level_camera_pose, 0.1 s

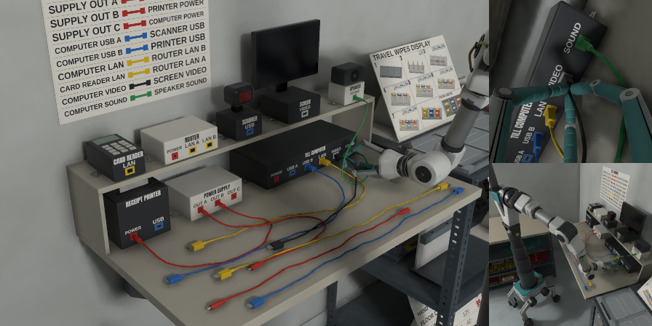R 299 746 1617, -64 23 73, 8 97 -23, 1, tips 0 -9 199, 5 3 198, -5 3 198. Base. Camera 1621, 0 42 91, 100 1 0
R575686654436523573508597477001t500500500i500500500m500500500 B500500500

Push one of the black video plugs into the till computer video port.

R574686656436523573508597477000t500499503i491493499m508492500
